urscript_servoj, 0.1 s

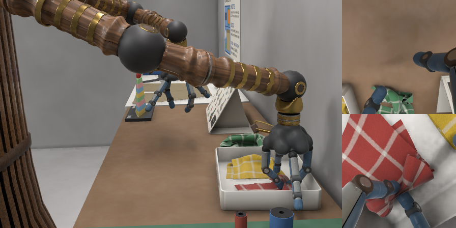R joints 20 64 -86 46 69 -75 27, 845 -195 35, -1 0 -100, 100 1 -1, 1, tips 0 -12 175, 116 0 177, 0 8 172, -129 0 171. L joints 61 76 -108 122 68 -82 15, 540 247 164, 1 0 -100, -65 76 -1, 70, tips 0 45 179, 146 0 158, 0 -45 179, -146 0 157. Torso joints 458. Base. Camera 589 -1220 522, -6 97 -26, 100 5 -4
servoj([0.3559, 1.1230, -1.5086, 0.7976, 1.2029, -1.3077, 0.4702]) # right
rq_move(254) # right
set_thumb([0.000, -0.012, 0.175]) # right
set_index([0.116, 0.000, 0.177]) # right
set_middle([0.000, 0.008, 0.172]) # right
set_ring([-0.129, 0.000, 0.171]) # right
servoj([1.0660, 1.3336, -1.8874, 2.1346, 1.1900, -1.4316, 0.2668]) # left
rq_move(163) # left
set_thumb([0.000, 0.045, 0.179]) # left
set_index([0.146, 0.000, 0.158]) # left
set_middle([0.000, -0.045, 0.179]) # left
set_ring([-0.146, 0.000, 0.157]) # left
set_torso([0.458])
set_base([0.000, 0.000, 0.0000])

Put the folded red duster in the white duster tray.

servoj([0.3552, 1.1213, -1.5090, 0.7964, 1.1984, -1.3014, 0.4714]) # right
rq_move(255) # right
set_thumb([0.000, 0.004, 0.165]) # right
set_middle([0.000, -0.011, 0.158]) # right
set_ring([-0.130, 0.000, 0.170]) # right
set_base([0.000, 0.000, -0.0004])
